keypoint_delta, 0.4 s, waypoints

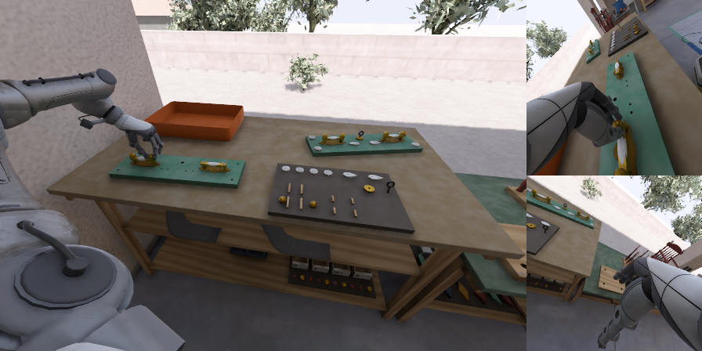R 614 227 83, 0 100 0, 49 0 87, 104, tips 9 -10 133, 25 112 135, 7 113 135, -11 113 131. L -409 415 639, 0 100 1, -98 0 -20, 11, tips 16 -36 134, 26 -64 135, 7 -64 135, -11 -47 60. Base. Head 29 39. Camera 482, 0 63 78, 100 0 0

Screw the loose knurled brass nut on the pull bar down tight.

R500500500500500500500501500 L501500501511500513486500485t501485495i498507498m500506497r500500500 B500500500 E499500
